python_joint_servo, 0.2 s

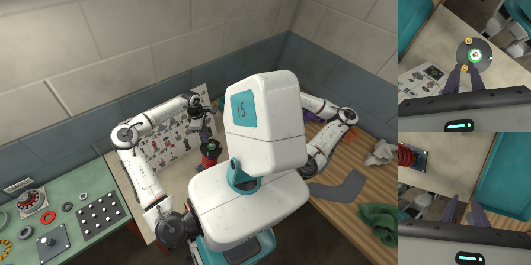R joints 104 76 -91 118 -81 99 22, 372 -349 1027, 0 0 -100, 36 -93 0, 36. L joints 109 12 -100 87 -57 76 -54, 407 -55 1043, -17 -24 -96, -83 56 1, 24. Torso joints 388. Base. Camera -102 238 1856, 54 -27 -80, -42 -91 2
right.servo_j([1.817, 1.320, -1.594, 2.063, -1.415, 1.736, 0.391])
right.gripper.move(0.036)
left.servo_j([1.896, 0.210, -1.741, 1.513, -1.001, 1.318, -0.945])
left.gripper.move(0.024)
torso.move(0.388)
base.move(0.000, 0.000, 0.000)

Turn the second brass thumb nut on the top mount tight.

right.servo_j([1.817, 1.319, -1.594, 2.062, -1.415, 1.736, 0.391])
left.servo_j([1.989, 0.178, -1.809, 1.576, -1.045, 1.276, -0.621])
